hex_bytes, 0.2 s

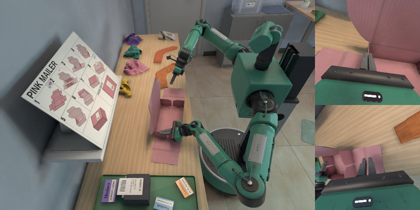R 59 791 1035, -42 87 -27, 16 36 92, 7. L -16 867 660, -89 41 22, 17 -16 97, 2. Base. Camera 1734, -3 70 72, 100 5 0

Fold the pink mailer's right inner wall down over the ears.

82A9DF78B91B81785FFFF8057D97FD7BA80F76FFFF800800800
